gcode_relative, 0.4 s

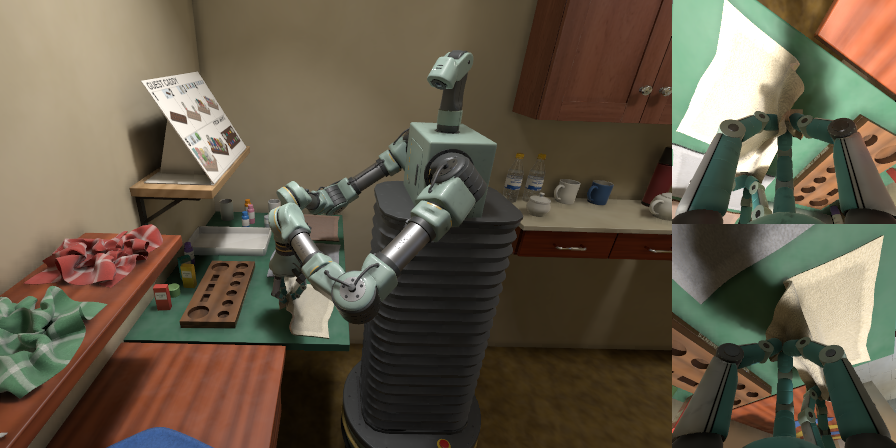R 467 75 882, 2 15 -99, -50 86 11, 1, tips 0 -11 144, 6 4 143, -5 4 142. L 462 201 880, 2 -1 -100, 50 87 0, 7, tips 0 14 144, 10 -5 143, -9 -4 142. Base. Camera 350 1054 1511, -2 -90 -43, -100 0 4

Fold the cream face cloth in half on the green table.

T1 G91 G1 X-28.5 Y3.3 Z8.7 A0.0 B-3.3 C-0.4 S9.2
T2 G91 G1 X-25.5 Y4.3 Z9.0 A-0.1 B-3.2 C0.0 S3.8
